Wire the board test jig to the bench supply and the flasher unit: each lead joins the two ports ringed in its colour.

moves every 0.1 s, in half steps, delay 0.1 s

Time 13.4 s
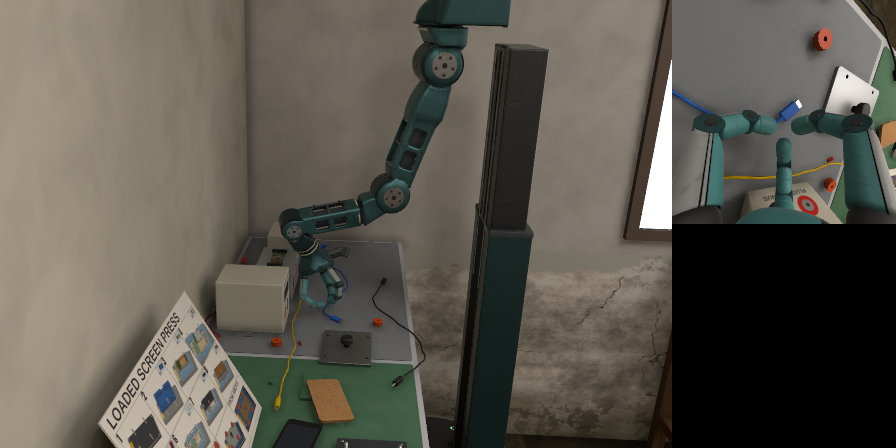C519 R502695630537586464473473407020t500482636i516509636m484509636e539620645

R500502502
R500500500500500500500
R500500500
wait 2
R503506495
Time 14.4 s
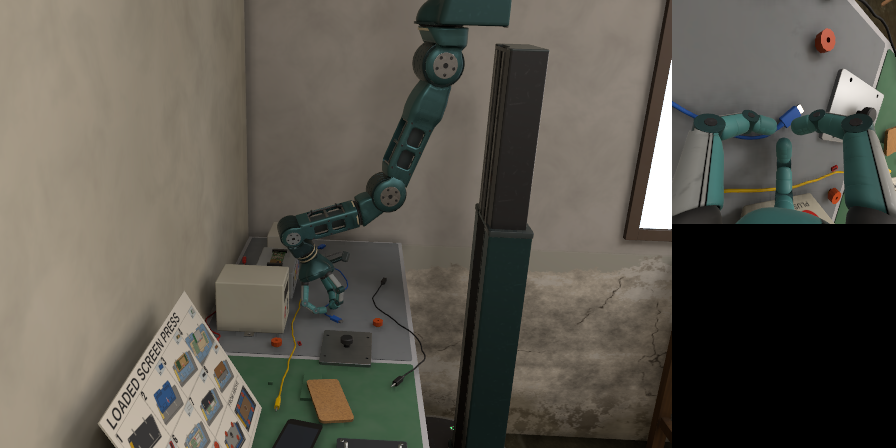C519 R504699628539586466474475407020t500482636i516509636m484509636e537619643

R505516493
R502512500
R500508500
R500504500
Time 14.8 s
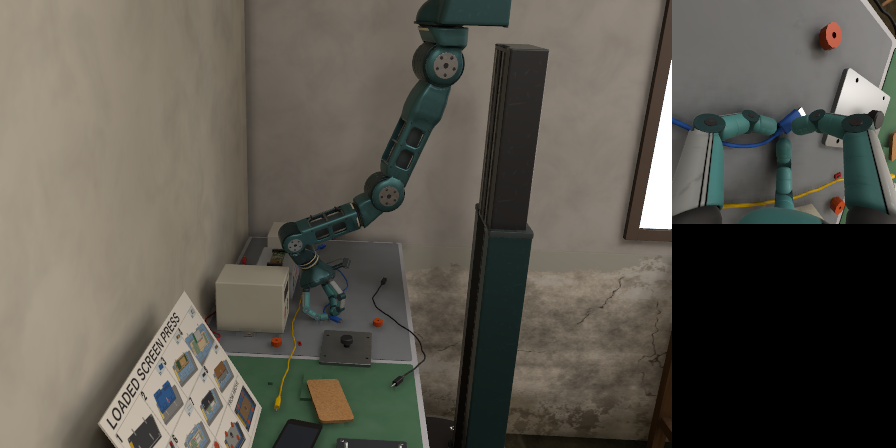C519 R504702627539585465474474407019t500482636i516509636m485509636e536619643

hold
hold
R502504502t500505500i496498500m503498501
R502506502
Rt500505500i496497500m504498500
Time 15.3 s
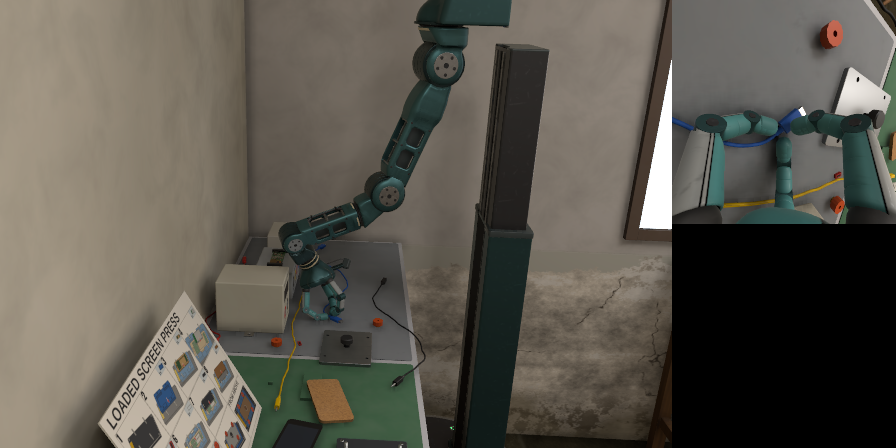C519 R504702627538586465475474407015t500484636i514508637m486508636e536619643

Rt500504500i496497500m504498500
Rt500504500i496497500m504498500
Rt500504500i495497500m504497500
Rt500504500i495497500m505497500
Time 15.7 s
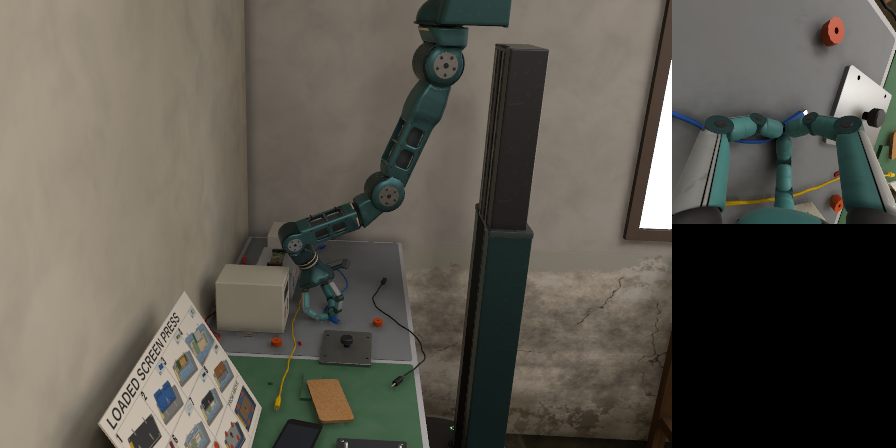C519 R504702627538586465475473407006t500490636i509505637m489506637e535619643

Rt500500499i499499499m502499498
Rt500502497i497498497m505497495
Rt500503496i496498496m506496494
Rt500505497i495497497m507496495
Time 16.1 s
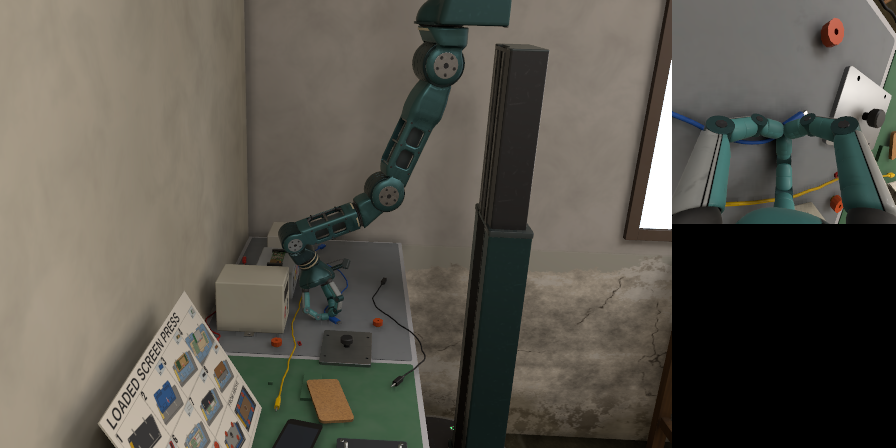C519 R504702627538586465475473407004t500490636i507504636m489506637e535619643

Rm508495495
R505498503t500506496
R503488504i496498498m509494494
R499476504
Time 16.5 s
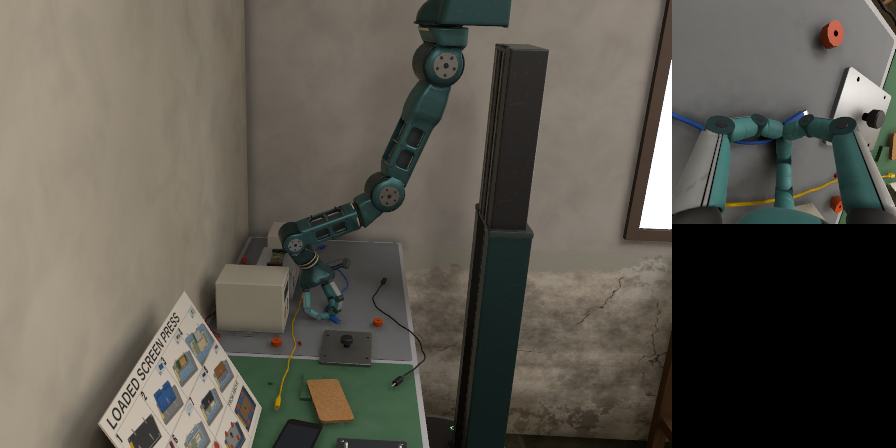C519 R504702627538586465475474407002t500490636i506503635m490506637e536619643

R497470505t500505497i496498497m507496495
R498472502
R498480502500500498500
R500490500
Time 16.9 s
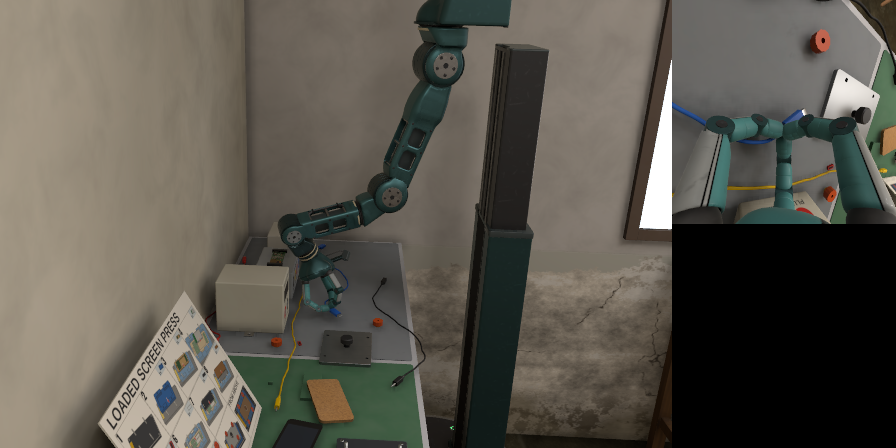C519 R504696628539586466474474407002t500490636i506503635m490506637e538620643

R498496500
hold
R500500500
R502500498
R503500487496504503500
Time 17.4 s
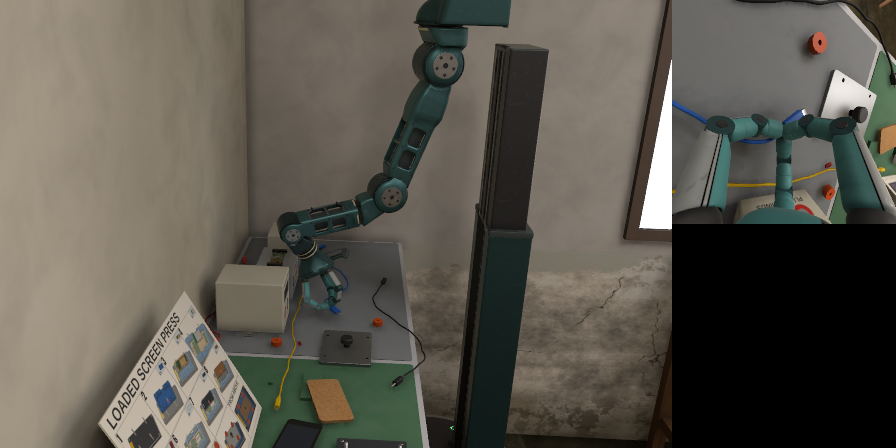C519 R504695628539585465474474407002t500490636i506503635m490506637e538620643

R507498474493508506500
R512494452486512509500
R519488435480518512500
R525480425476522511500
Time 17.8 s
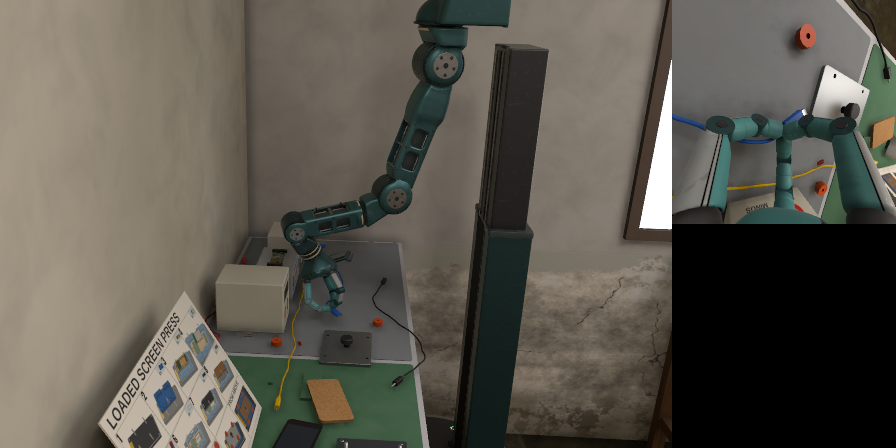C519 R505694622534585459470468410002t500490636i506503635m490506637e542621644

R529472424471524510500t500506496i495497496m508495494
R532464428471524506500i494496495m509495493
R533456434470524504500t500507495
R533450442472526502500
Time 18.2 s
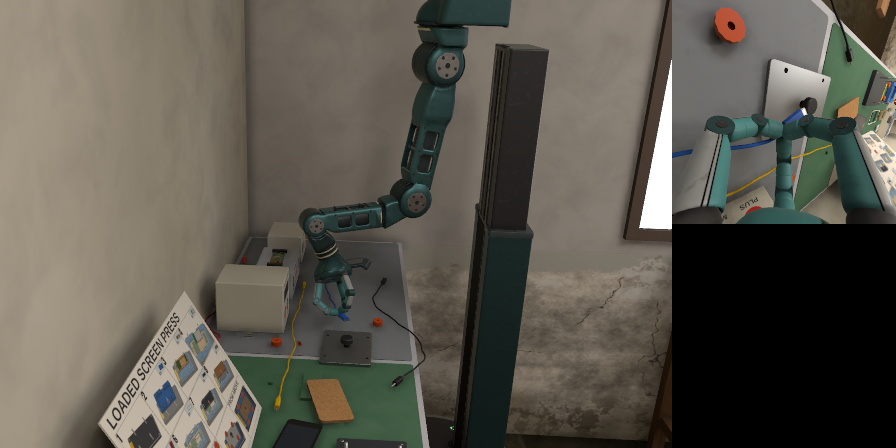C519 R510689605519577439459450424001t500490636i505503635m490506637e554624646

R530446451471526498500
R529442461472526496500
R522440469474528495500
R514442479476530493500
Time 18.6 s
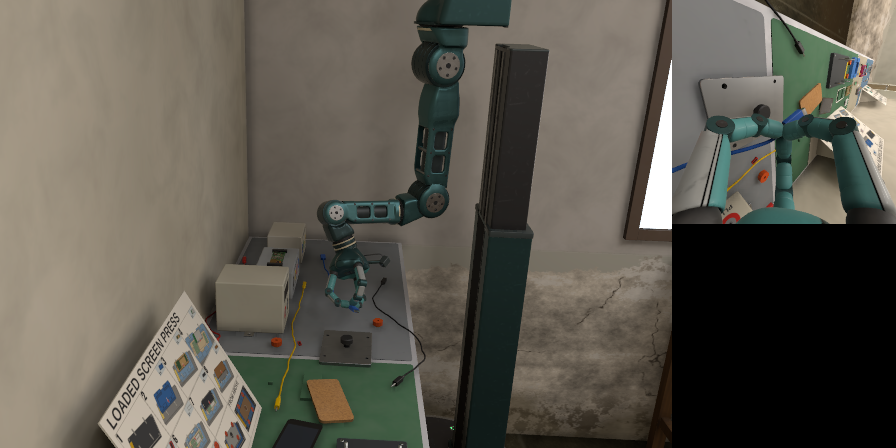C519 R517677594506563423446437444001t500491636i505503635m490506637e566624649

R506448489478530492500
R494456499480530492500t500506496i495497496m508495494
R483462508484532491500t500505497i496498497m507496495
R469472519486534493500
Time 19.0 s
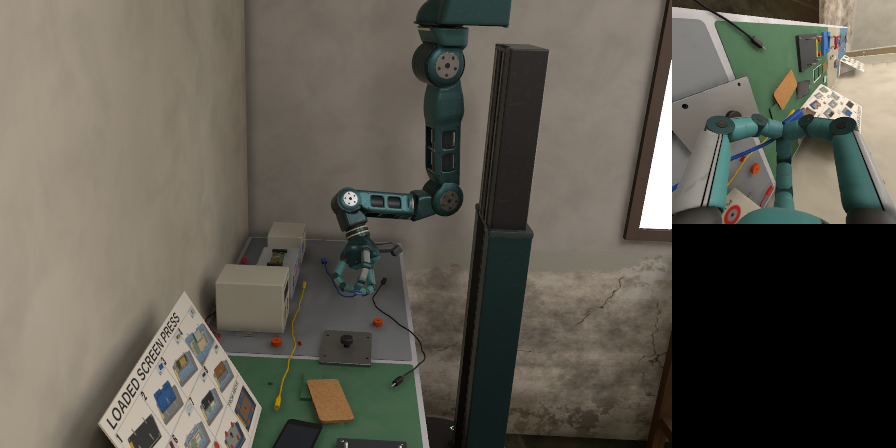C519 R518665591490550414433433468001t500491636i505503635m490506637e575624652

R461482529491536494500
R453494539492536493500
R448502546494536493500
R446508554496536493500
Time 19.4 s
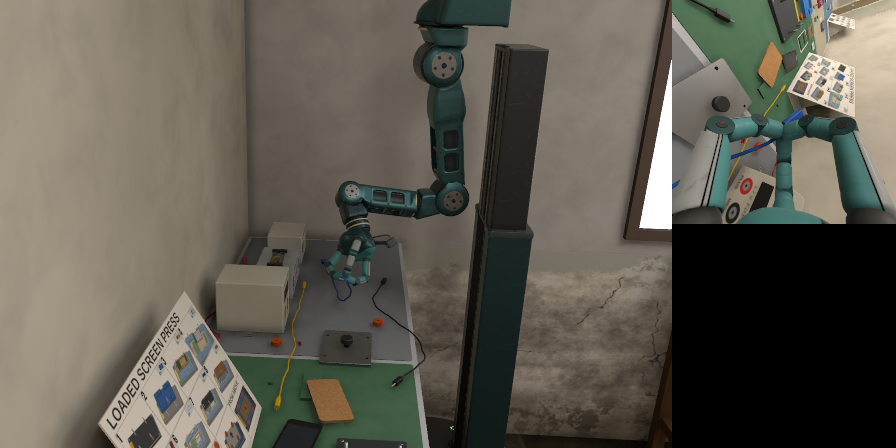C519 R509660597470545416424435492001t500490636i505503635m490506637e579623650

R447510560498536492500
R449514566500536492500
R452520572502536491500
R455524579502538491500
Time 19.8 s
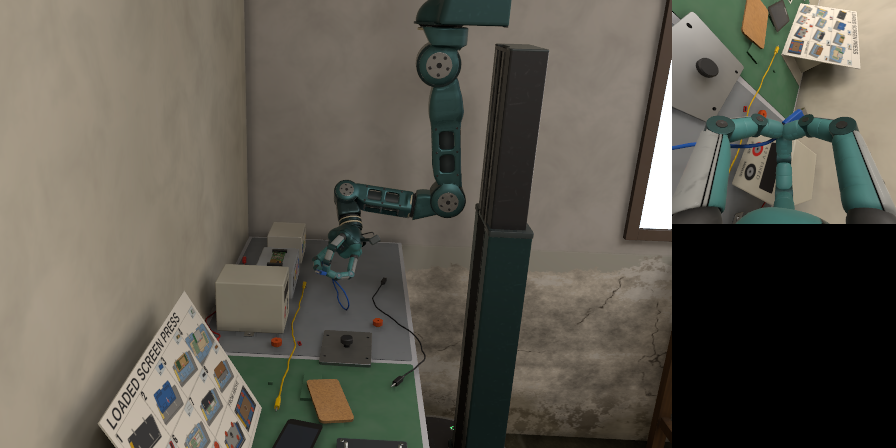C519 R497663610452546425421440514001t500490636i505503635m490506637e577623647

R459526584502538491500
R465528587502536489500
R470530592503536487500t500506496i495497496m508495494
R477534595503534487500t500507495i494496495m509495493
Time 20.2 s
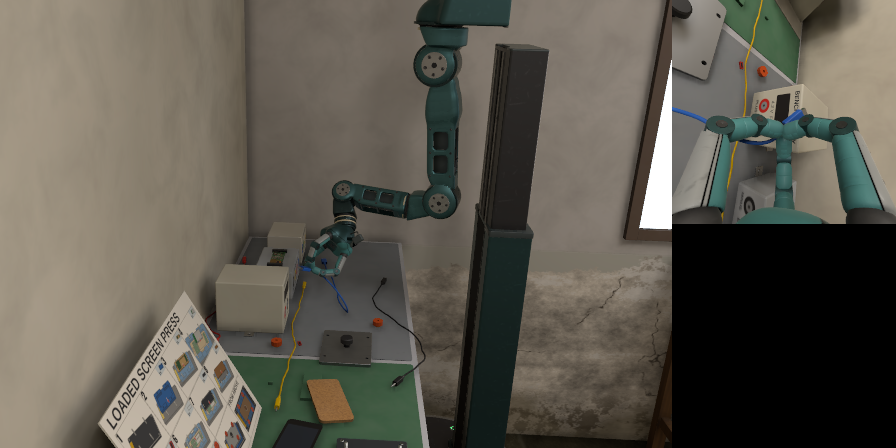C519 R488668628437550441424445535001t500490636i505503635m490506637e573624646

R484536597503534487500
R492536598503534487500
R498536598503532485500
R507536599503530485500
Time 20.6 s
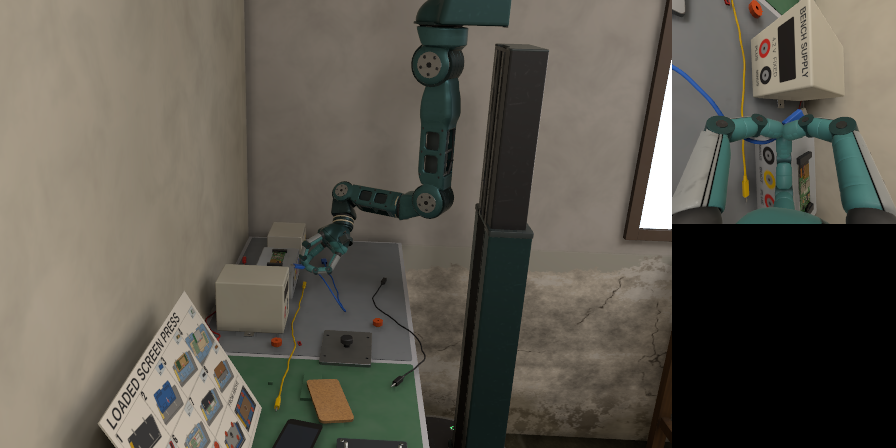C519 R484676649429558459430452553001t500491636i505503635m490506637e567624647

R514534597501530485500
R522534595501532485500
R528534596501532484500
R534532593499530484500
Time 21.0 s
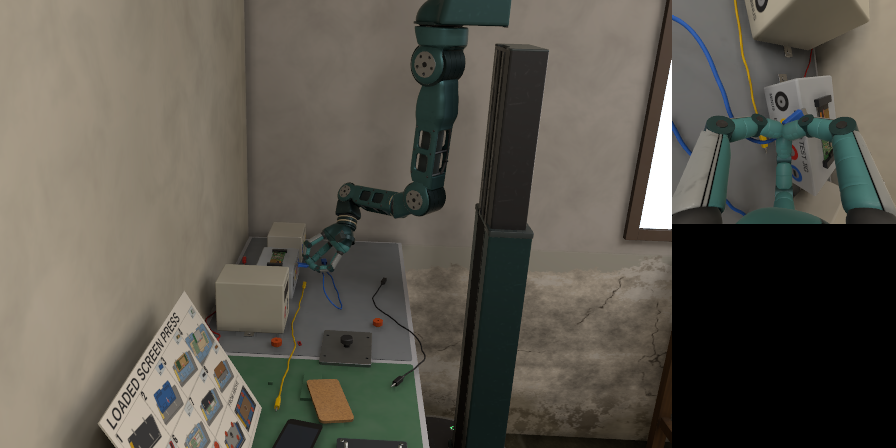C519 R487684671428565476439458567001t500491636i505503635m490506637e562624651

R535530587499530484500
R525526572499526486500
R512520555500520490500
R499512533t500506496i495497496m508495494
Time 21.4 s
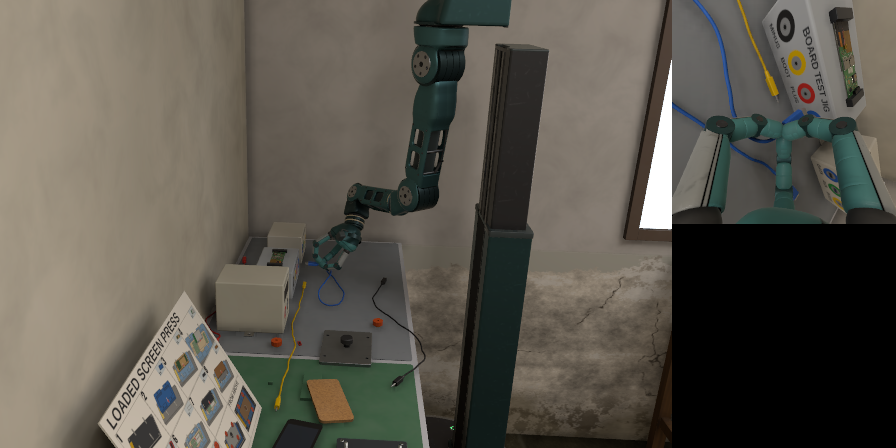C519 R493690690432573489450466580001t500491636i505503635m490506637e559624657

R493506514500504498500t500505497i496498497m507496495
R493502504500502498500
hold
hold
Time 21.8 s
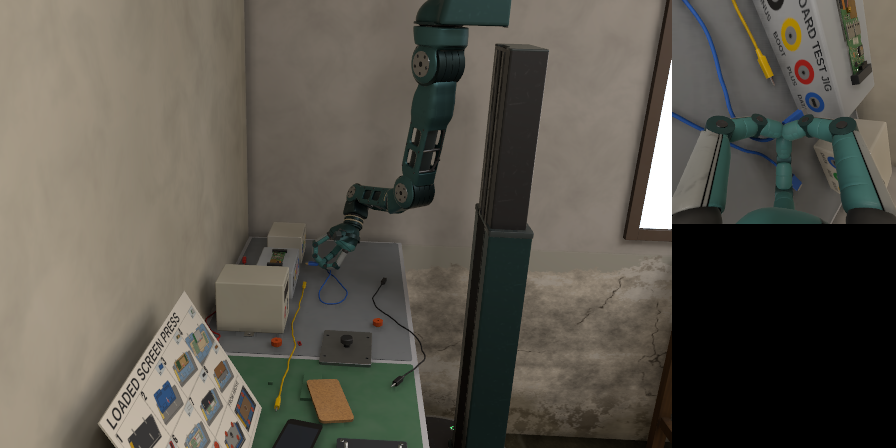C519 R493692695434575493454467582001t500490637i505503635m490506637e557623661

R500500500
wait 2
R494498499502502498500
R489498498503504495500
R483498497505504493500
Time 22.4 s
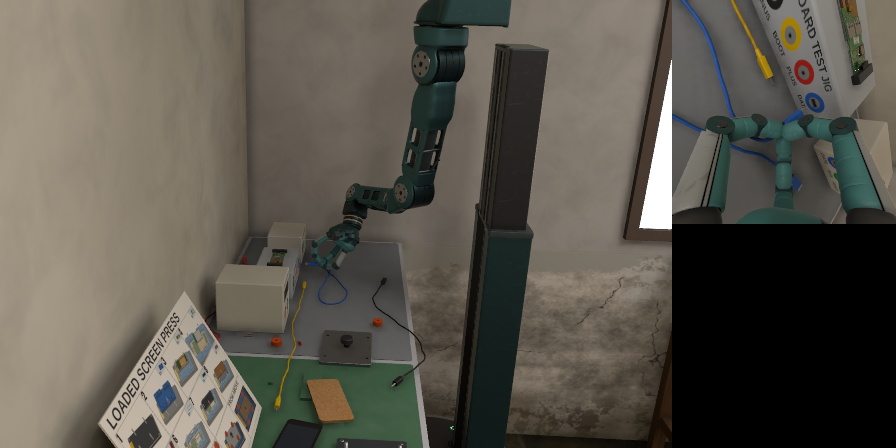C519 R492692695435575493454467583001t500490637i505503635m490506637e557623661

R479498496506504491500
R477498499505504493500
R482498500
R490500500
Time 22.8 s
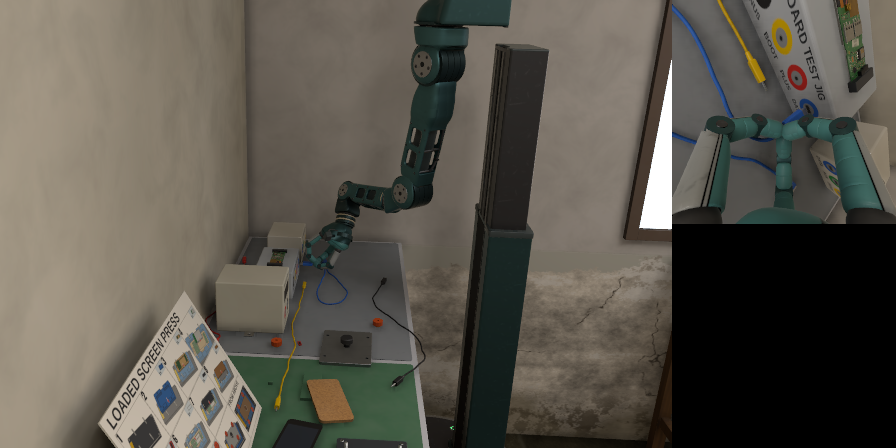C519 R488692694439579498455467583001t500490637i505503635m490506637e556623660

R494500499500500500500
hold
Rt500506496i495497496m508495494
Rt500507495i494496495m509495493
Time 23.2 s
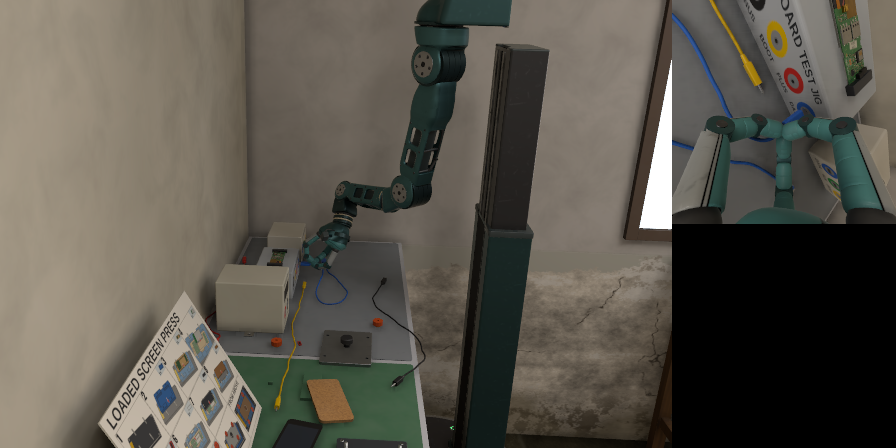C519 R487692694439579498455467583001t500490637i505503635m490506637e555623661

hold
R494498501t500509494i491495493m512493491
R492498502t500515488i484491485m519489482
R488500502t500520483i478488477m525486474
R484500501i478487476m525486473
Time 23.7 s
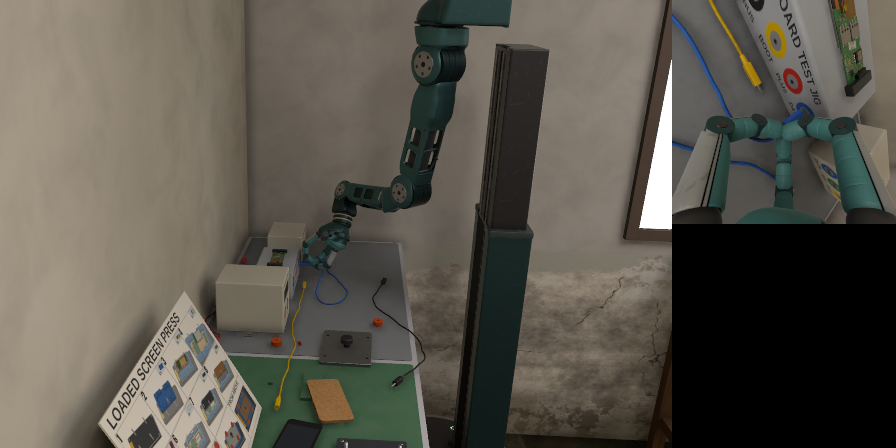C519 R487692694439580498455467583001t500491636i505503635m490506637e555623661

R480500502
R478500503
R476500503t500521482
hold
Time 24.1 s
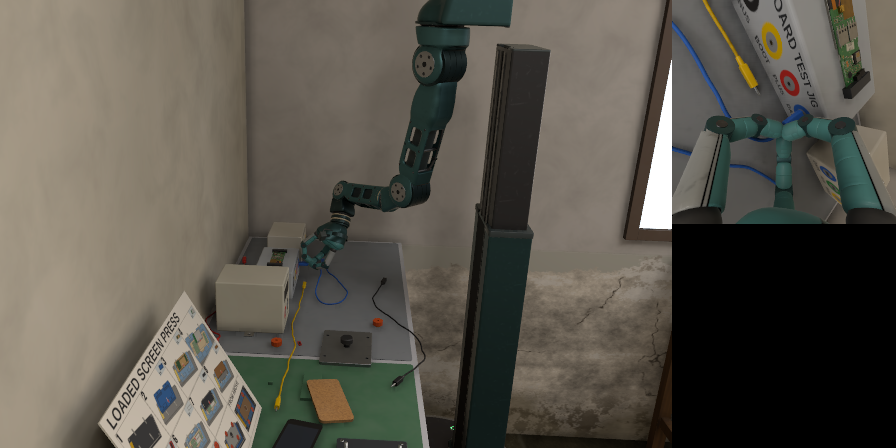C519 R485692694440580498455468583001t500490636i505503634m491505637e554623662

hold
R490498502
R496498501
R500500500
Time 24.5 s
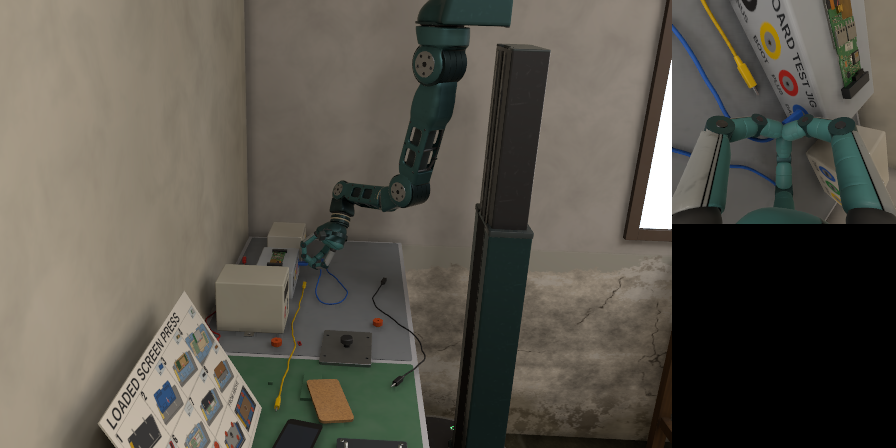C519 R485692694439579499455467583001t500491636i505503635m491505637e553623662

R502500500t500520483
Rt500514488i485491485m519489481
Rt500502496i499499496m505497493
Rt500492500i509505501m495503499
Rt500491500i512507502m493504499
